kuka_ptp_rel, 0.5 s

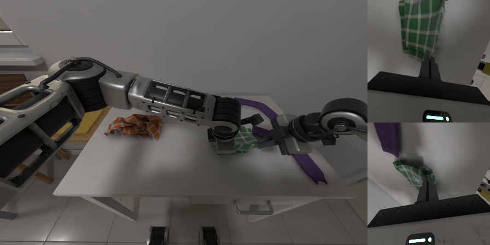R joints 89 85 -100 129 -100 58 -46, 378 -279 230, 32 25 -91, -95 1 -33, 3. L joints 91 -1 -100 99 67 -69 13, 379 -141 229, 31 -26 -92, -95 1 -32, 2. Torso joints 374. Base. Head 0 45. Camera 121 0 592, 71 0 -71, 0 -100 0

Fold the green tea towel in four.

R: PTP_REL {A1 -9.45, A2 9.87, A3 -5.75, A4 10.55, A5 -11.95, A6 -6.60, A7 3.44}
R: GRIP(4.2)
L: PTP_REL {A1 -6.33, A2 -3.86, A3 -4.81, A4 8.58, A5 -8.22, A6 -2.68, A7 14.27}
L: GRIP(1.0)
SET_torso({t1 1.4})
